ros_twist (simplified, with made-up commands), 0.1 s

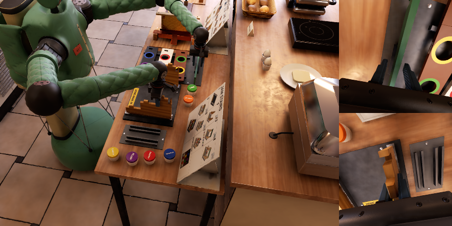R 661 -289 128, 0 0 -100, 0 -100 0, 12. L 819 162 45, 0 0 -100, -100 0 0, 38. Base. Camera 863 -1237 1150, -10 65 -75, 98 17 2

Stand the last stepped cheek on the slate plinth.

right_twist: {linear: {x: -0.005, y: 0.001, z: 0.004}, angular: {x: 0.00, y: 0.00, z: 0.00}}
right_gripper: {position: 0.000}
left_twist: {linear: {x: -0.005, y: -0.002, z: -0.027}, angular: {x: 0.00, y: 0.00, z: 0.00}}
left_gripper: {position: 0.038}
cmd_vel: {linear: {x: 0.000, y: 0.000}, angular: {z: 0.00}}
